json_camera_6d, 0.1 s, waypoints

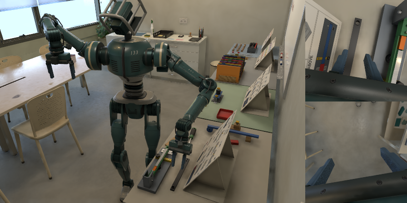R -463 -130 1240, 4 89 46, 98 6 -18, 110. L 128 324 1224, -13 98 13, -90 -17 40, 39. Base. Camera 925, -3 -89 -46
{"right": {"position": [-0.463, -0.130, 1.240], "rotation": [0.188, -0.460, 0.868, 0.982, 0.056, -0.183], "gripper": 0.110}, "left": {"position": [0.128, 0.324, 1.224], "rotation": [-0.410, 0.065, -0.910, -0.903, -0.167, 0.396], "gripper": 0.039}, "base": [0.000, 0.000, 0.000]}

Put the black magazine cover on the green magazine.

{"right": {"position": [-0.463, -0.129, 1.240], "rotation": [0.188, -0.460, 0.868, 0.982, 0.056, -0.183], "gripper": 0.110}, "left": {"position": [0.138, 0.337, 1.230], "rotation": [-0.409, 0.023, -0.912, -0.901, -0.169, 0.400], "gripper": 0.039}, "base": [0.000, 0.000, 0.000]}
